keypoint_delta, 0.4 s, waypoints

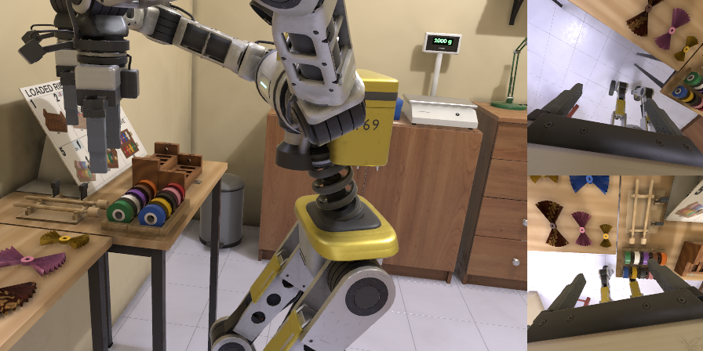R -346 195 912, 0 100 0, -14 0 99, 110. L -208 189 639, 0 100 0, -14 0 99, 110. Base. Camera 458, 2 31 95, 100 -6 0

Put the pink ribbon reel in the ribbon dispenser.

R500500499500500500500500500 L501500499501500501501500501 B500500447
